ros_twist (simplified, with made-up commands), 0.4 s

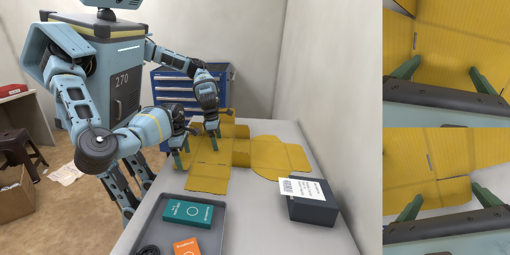R 369 -132 31, 14 5 -99, 3 -100 -5, 110. L 481 52 17, 21 0 -98, 0 -100 0, 110. Base. Camera 595 -810 518, -24 87 -44, 97 25 -5

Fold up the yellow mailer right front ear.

right_twist: {linear: {x: 0.000, y: 0.027, z: 0.008}, angular: {x: 0.00, y: 0.00, z: 0.00}}
right_gripper: {position: 0.110}
left_twist: {linear: {x: 0.000, y: 0.000, z: 0.000}, angular: {x: 0.00, y: 0.00, z: 0.00}}
left_gripper: {position: 0.110}
cmd_vel: {linear: {x: 0.000, y: 0.000}, angular: {z: 0.000}}
